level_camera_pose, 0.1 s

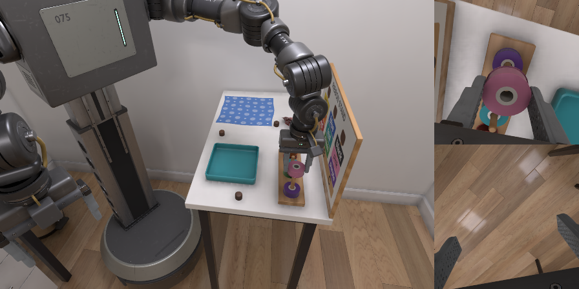R -298 403 257, 0 100 0, 68 0 73, 110. L 199 542 541, 0 100 0, -99 0 15, 48. Base. Camera 1451, -4 63 77, 100 6 0
R425601314500600500568500573110 L550635385500600500401500515048 B500500500

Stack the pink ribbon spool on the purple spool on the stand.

L550638385500600500401500515044
